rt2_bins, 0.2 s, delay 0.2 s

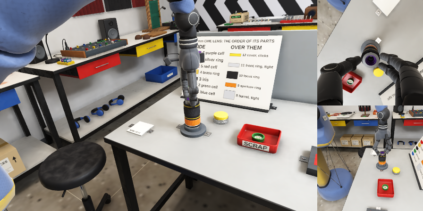R 627 -503 144, -1 0 -100, 94 34 0, 48, tips 0 -36 176, 15 36 179, -15 35 178. Camera -87 -674 468, 83 35 -43, 33 -93 -12

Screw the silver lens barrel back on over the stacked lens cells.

0 129 127 128 129 127 203 172 128 128 128 128 128 127 128 128 128
